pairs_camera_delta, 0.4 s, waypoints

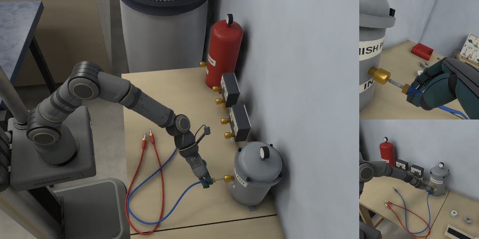R 98 202 1089, 42 61 67, 12 70 -71, 10, tips 13 28 104, 18 50 105, 3 51 106. Base. Camera 1130, 3 -57 -82

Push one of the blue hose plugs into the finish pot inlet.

position x=+10 y=-1 z=+1 rotation rx=+0.1 ry=-0.3 rz=-0.6 grip=-10 thumb thumb_x=+1 thumb_y=+10 thumb_z=-3 index index_x=+0 index_y=-6 index_z=-2 middle middle_x=+1 middle_y=-5 middle_z=-2 | base forward=+0 left=+1 turn_left=+0.0
